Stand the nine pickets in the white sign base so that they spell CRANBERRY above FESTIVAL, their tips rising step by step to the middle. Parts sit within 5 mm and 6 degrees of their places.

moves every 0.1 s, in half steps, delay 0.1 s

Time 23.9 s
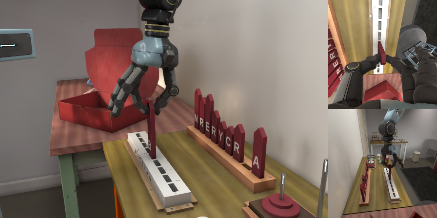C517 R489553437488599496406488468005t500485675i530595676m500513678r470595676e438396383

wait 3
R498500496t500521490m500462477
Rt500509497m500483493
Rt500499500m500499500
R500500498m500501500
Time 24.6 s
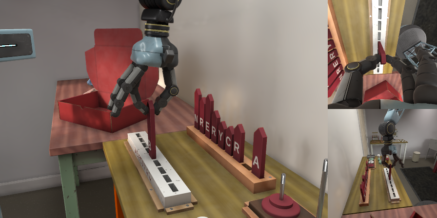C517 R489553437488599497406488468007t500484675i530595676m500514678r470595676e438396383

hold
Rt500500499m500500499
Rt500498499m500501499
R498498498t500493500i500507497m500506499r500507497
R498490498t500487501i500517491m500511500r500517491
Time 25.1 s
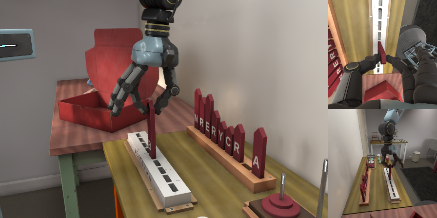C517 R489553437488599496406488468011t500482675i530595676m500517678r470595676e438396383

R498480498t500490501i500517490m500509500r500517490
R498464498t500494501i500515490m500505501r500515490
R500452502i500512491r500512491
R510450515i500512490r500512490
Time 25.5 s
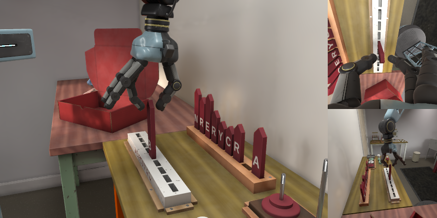C517 R489547437488599496406488468030t500473676i530613666m500526678r470613666e434392383

R519458530i500509492r500509492
R533470547500500500500i500506495r500506495
R542478560
R550486573
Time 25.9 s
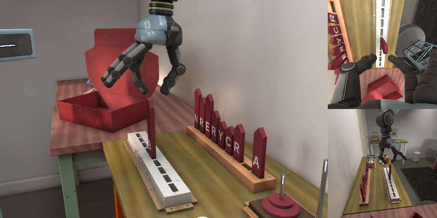C517 R494539444489599496406488468030t500472676i530624657m500526678r470624657e436391387

R555492583500500498500
R557500589
R559506593
R560514595502500498500
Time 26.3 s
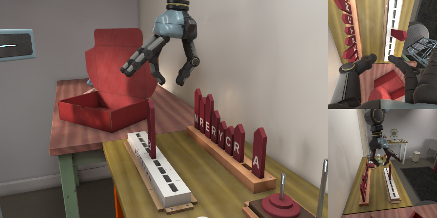C517 R505538461489599496406488469030t500472676i530625657m500526678r470625657e446398397

R559518593
R555524589502500496500
R551528583
R542536576
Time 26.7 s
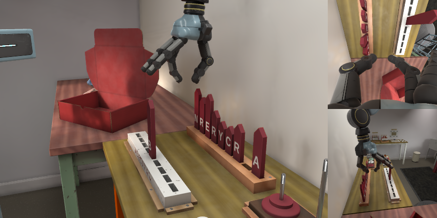C517 R517542480489599496406489468030t500472676i530625657m500526678r470625657e456409410

R535540567
R523548552
R514552535
R504556518
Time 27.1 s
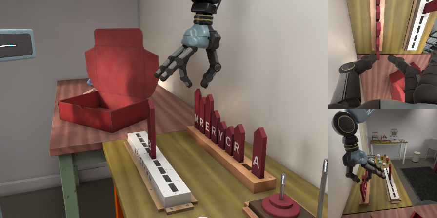C517 R524550493490599496406489469030t500472676i530625657m500526678r470625657e463419419

R499554506
R498544498
R498532496
R498516498
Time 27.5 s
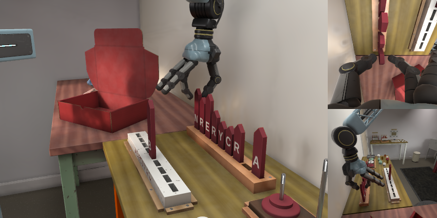C517 R524560495490599496406489469030t500472676i530625657m500526678r470625657e465424421

R498506498
hold
hold
R500498500t500503500m500496500
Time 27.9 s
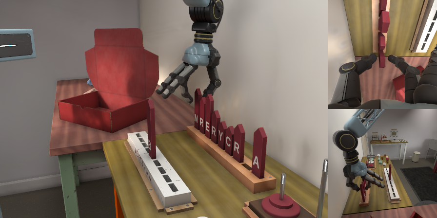C517 R524561495490599497406490468030t500472676i530625657m500526678r470625657e465425421

R500496502t500505500m500494500
R500496502
Rt500505500m500494500
Rt500505500m500494500
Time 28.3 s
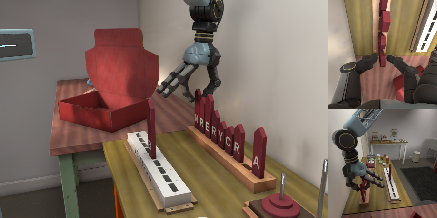C517 R525561495490599497406490468021t500476676i530625657m500521678r470625657e465425422

Rt500505500m500494500
Rt500505500m500494500
Rt500505500m500494500
Rt500505500m500494499
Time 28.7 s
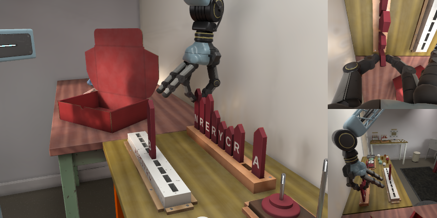C517 R525561495490599497406490468010t500481676i530625657m500515679r470625657e465425421

Rt500505498i500499501m500490496r500499501
Rt500515493i500494505m500475487r500494505
Rt500525487i500493506m500461476r500493506
Rt500527485i500493506m500459473r500493506
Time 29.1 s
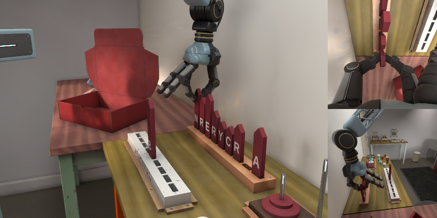C517 R525561495490599497406490468005t500483675i530620661m500512678r470620661e465425421

R498498498t500527486i500492506m500458474r500492506
R498488498i500492506r500492506
R498474498i500492506r500492506
R498456498i500492505r500492505
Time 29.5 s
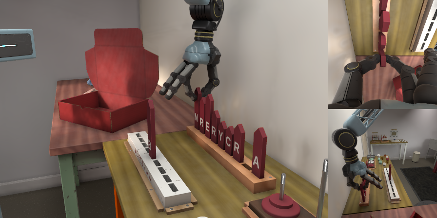C517 R525558495490599497406490468005t500484675i530612667m500512678r470612667e465423421

R496444496i500492505r500492505
R481442490
R460448482i500493504r500493504
R442458464502500498500
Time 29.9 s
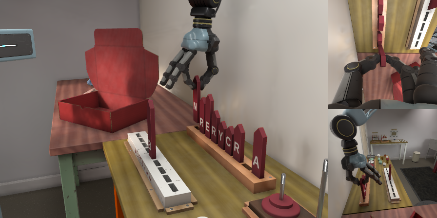C517 R521548494491600497406490468005t500484675i530604672m500512678r470604672e460415418

R432464444
R426474423i500497501r500497501
R425482413
R424492407i500497501r500497501
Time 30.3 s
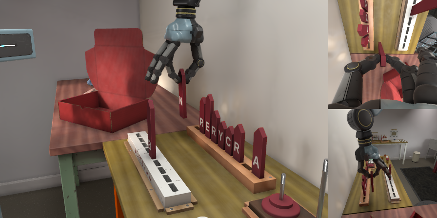C517 R507542480492600497405492468005t500484675i530598675m500512678r470598675e450401408

R426500405i500496501r500496502
R430510402
R438520404500500500500
R451530410
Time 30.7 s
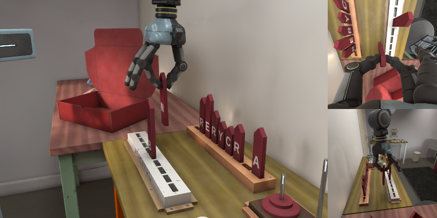C517 R493543461493600498405492468005t500484675i530594676m500512678r470595676e440393397

R462538421
R478542440
R490540457
R496524476
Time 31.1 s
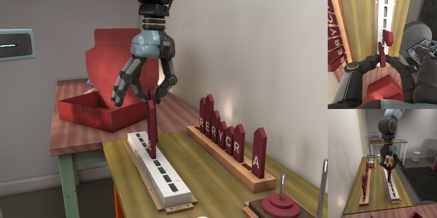C517 R488551449492600498406492468005t500484675i530594676m500512678r470595677e439394391

R497510490
hold
hold
hold
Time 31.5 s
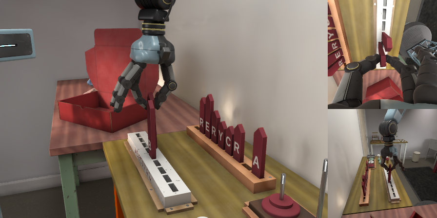C517 R488552448492600497406492468005t500484675i530594676m500512678r470595677e440394390

R498500496
R494502497500500502500
R491502495
R490504497
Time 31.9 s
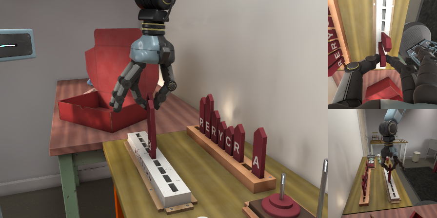C517 R488553447491600497406491468005t500484675i530594676m500512678r470595677e440394390

R489504495498500502500
R490504497
R494506497
R494508497500500502500
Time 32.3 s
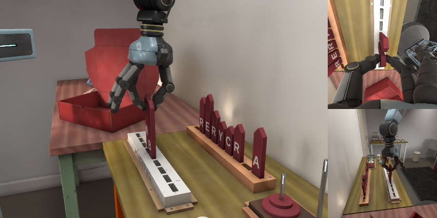C517 R486553447490599497406490468005t500484675i530594676m500512678r470595677e440395390

R494508497
R496510498
R498512498
R498512498
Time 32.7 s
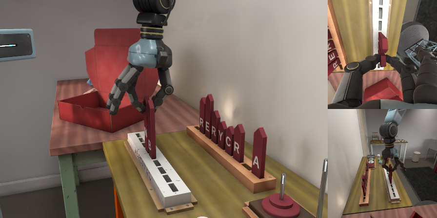C517 R485555447489599497406489468005t500484675i530594676m500512678r470595677e441396390

R500512496
R498512498
R498512498
R498512498
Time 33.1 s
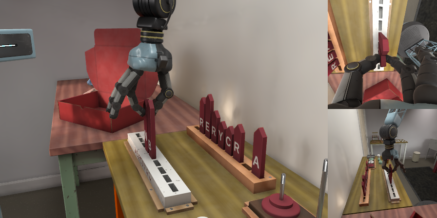C517 R485558447489599497406489468005t500484675i530594676m500512678r470595677e443397391

R500512496
R500510498
R498510498
R498512498
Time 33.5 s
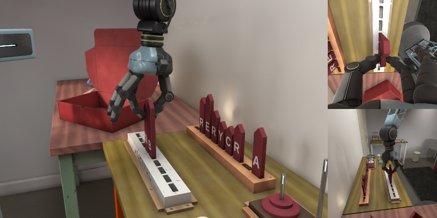C517 R486560447489599497406489468005t500484675i530594676m500512678r470595677e444399391

R498512498
R498500498
hold
hold
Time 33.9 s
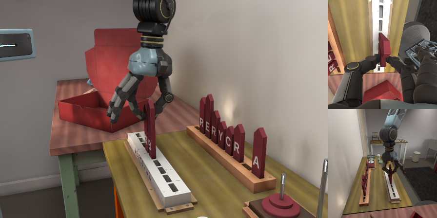C517 R485560447490599497406489468005t500484675i530594676m500512678r470595677e444399391

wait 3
Rt500524488m500462477
R500500498t500511496m500481492
Rt500499500m500499500
Rm500501500
R498500498
Rt500500499m500500499
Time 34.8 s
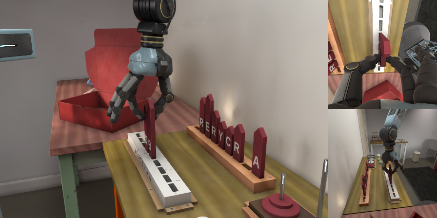C517 R486560447489599497406489468010t500482675i530594676m500515678r470595677e444399391

Rt500498499i500502499m500501499r500502499
R498500498t500494500i500507497m500506500r500507497
R498492498t500488500i500518490m500511499r500517491
R498480498t500490501i500518490m500510500r500518489
R498462498t500494501i500516490r500515490
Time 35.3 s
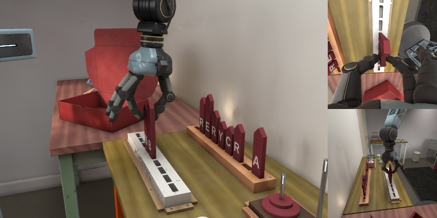C517 R486559447489599497406489468023t500475675i530605671m500522678r470605672e443398391

R500450498t500499501i500512492r500512491
R510444503i500510492r500511491
R523446514i500508494r500509493
R545454526i500505496
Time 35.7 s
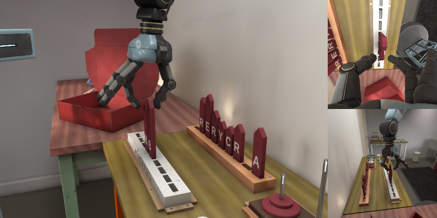C517 R487549448490599497406489468030t500472676i530620660m500526678r470620661e438392390

R560462536
R575474543500500498500
R585482548
R590492551i500501499
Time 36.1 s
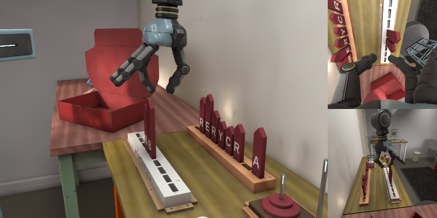C517 R500541455490599496406489468030t500472676i530624658m500526678r470625657e443396394

R594500551502500498500
R591510549
R587516548
R575526545502500496500
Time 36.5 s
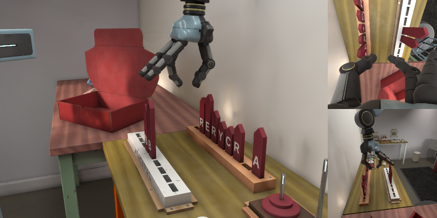C517 R519542466490599497406490468030t500472676i530623658m500526678r470624657e453407401

R564534538
R545546526
R528554517500500496500
R511558509
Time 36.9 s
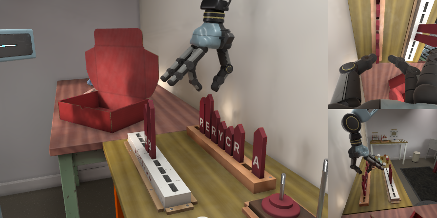C517 R531549473491600497406490468030t500472676i530623658m500526678r470624657e461418407

R500554504
R498544496
R498534496
R498518498
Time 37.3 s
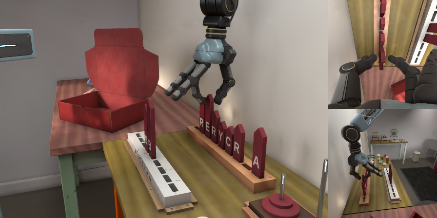C517 R532559474492600497406491468030t500472676i530623658m500526678r470624657e464423408

hold
hold
hold
hold
Rt500504500m500497501
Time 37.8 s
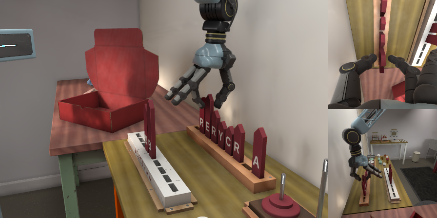C517 R532560474492600497405492468030t500472676i530623658m500526678r470624657e464423409

Rt500506500m500496501
Rm500495500
Rt500506500m500494500
Rt500506500m500494500
Rt500506500m500494500
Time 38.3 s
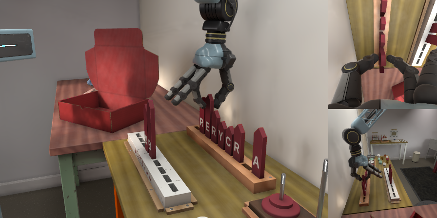C517 R532560474492600497405492468018t500479676i530623658m500520678r470624657e464423409

Rt500506500m500494500
Rt500506500m500494500
Rt500501499m500498499
Rt500510495i500499500m500483492r500498501
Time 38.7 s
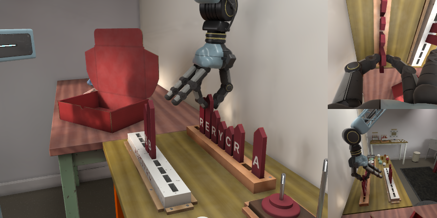C517 R532560474492600497405492468009t500484677i530623658m500516679r470624657e464423409

Rt500520489i500496503m500468482r500495504
Rt500528485i500493506m500458474r500492507
R498494498i500493505r500492506
R498484498i500494504r500492506
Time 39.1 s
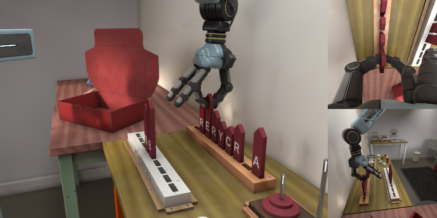C517 R532560474492600497405492468005t500486675i530615666m500514677r470618663e464423409

R498466498i500495504m500460476r500491507
R498450498i500492505r500496503
R489440495
R475444488
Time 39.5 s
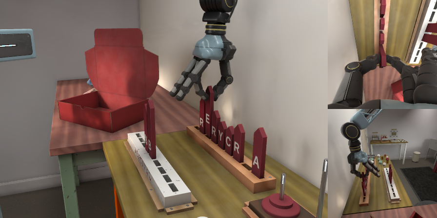C517 R531551474492600497405492468005t500486675i530606671m500514677r470608670e461418407

R462450478i500495503
R454456462
R452464442i500496502r500499500
R448472427
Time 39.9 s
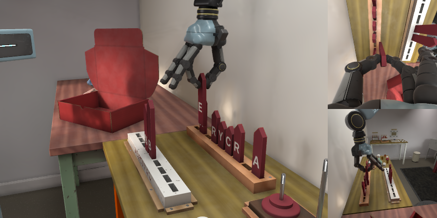C517 R523542468493600497405493468005t500486675i530602674m500514677r470608670e453407401

R447480417
R447486411i500498501r500496502
R444496405i500497501r500493504
R444504403
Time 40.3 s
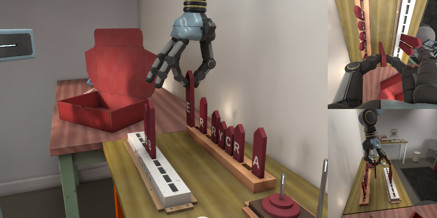C517 R513539450493600497405493468005t500486675i530599675m500514677r470604672e443398390

R444512407r500494503
R445520413i500497501
R448530427
R452538440r500497501
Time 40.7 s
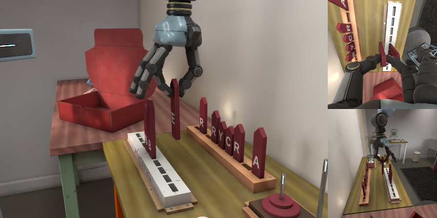C517 R502543433493600498405493468005t500486675i530595676m500514677r470598675e435394381

R460544460
R466546479
R477536492r500498501
R488518497
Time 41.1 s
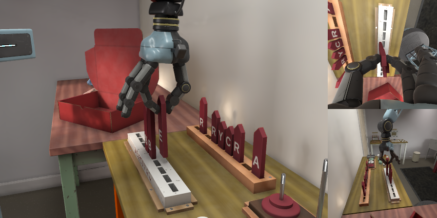C517 R495551428492600498405492468005t500486675i530595676m500514677r470596676e436396379

hold
hold
hold
hold
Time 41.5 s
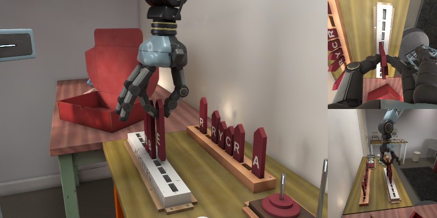C517 R495552428492600497405492468005t500486675i530595676m500514677r470595677e436396379

R494502497
R489504495
R487504495
R487504495
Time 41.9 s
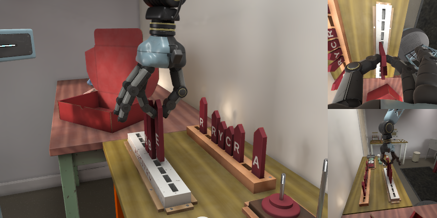C517 R494552427492600497405492468005t500486675i530595676m500514677r470595677e436396379

R487504495
R489508495
R492510497
R496512498
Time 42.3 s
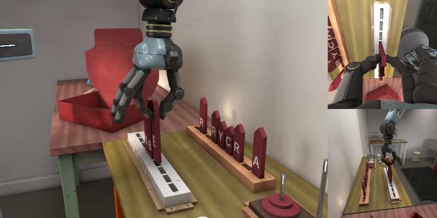C517 R492553427492600497405492468005t500486675i530595676m500514677r470595677e436395378

R498512498
R500512498
R498512498
R498512498
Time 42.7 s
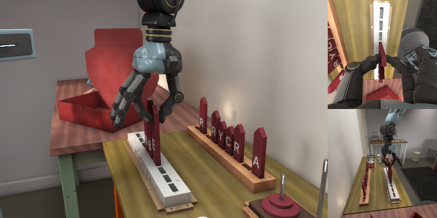C517 R492556427492600497405492468005t500486675i530595676m500514677r470595677e437397379

R498512498
R498512498
R498512498
R498512498
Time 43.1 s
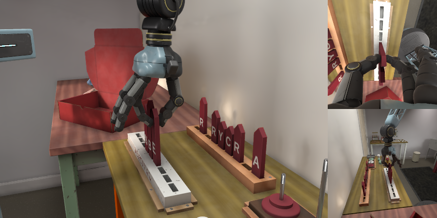C517 R492558427492600497405492468005t500486675i530595676m500514677r470595677e438398379

R498512498
R498512498
R500512496
R500512498
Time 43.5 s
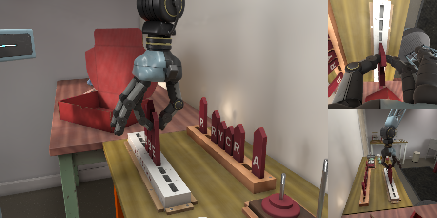C517 R492560427492600497405492468005t500486675i530595676m500514677r470595677e439399379

R498500498
hold
hold
hold
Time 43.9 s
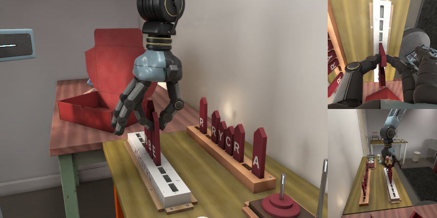C517 R492560427492600497405492468005t500486675i530595676m500514677r470594677e439399379

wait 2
Rt500513494m500478490
R498498496t500501500m500499500
Rt500499500m500501500
hold
Rt500499499m500500499
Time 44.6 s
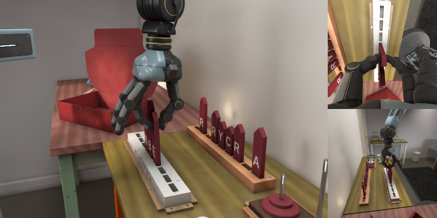C517 R492560427492600497405492468009t500484675i530595676m500516678r470594677e439399379

hold
Rt500495500i500502499m500504500r500502499
R500500498t500490500i500515492m500509500r500516492
R500492498t500488501i500517491m500510500r500522487
R498480498t500492501i500517490m500506500r500522486
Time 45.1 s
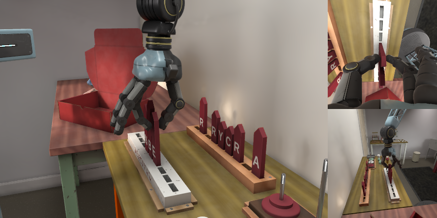C517 R492559427492600497405492468020t500478675i530602673m500522678r470603673e439399379

R498462498i500516489r500515488
R500450498i500513490r500510492
R515444492i500510492r500506495
R537450486r500504497
